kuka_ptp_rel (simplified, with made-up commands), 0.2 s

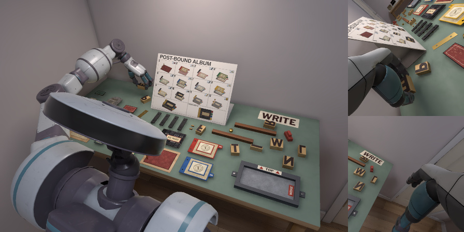R joints 81 87 -8 109 -93 90 -161, 604 -558 301, 0 0 -100, 100 0 0, 119, tips 21 -14 152, 30 130 154, 6 130 155. L joints 118 57 -71 60 118 -85 -88, 856 488 68, 19 -3 -98, -4 100 -4, 46, tips 21 -23 153, 30 -89 155, 6 -90 155. Torso joints 273. Camera -74 -317 817, 65 42 -64, 50 -86 -6

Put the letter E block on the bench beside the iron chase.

R: PTP_REL {A1 -0.12, A2 0.24, A3 0.06, A4 0.11, A5 0.17, A6 -0.16, A7 0.07}
L: PTP_REL {A1 -0.65, A2 2.07, A3 0.49, A4 3.61, A5 0.22, A6 0.67, A7 1.39}
L: GRIP(30.8)
